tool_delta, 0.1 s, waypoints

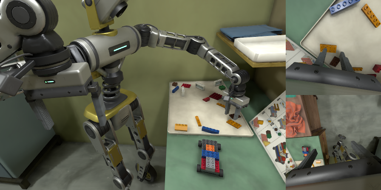R -169 209 271, 0 100 0, -100 0 2, 110. L 397 551 660, 0 100 0, -41 0 91, 42. Base. Camera 609, -5 51 86, 99 10 0

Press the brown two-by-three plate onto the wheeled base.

R500500500500500499500 L443525508500499532500 B500500500
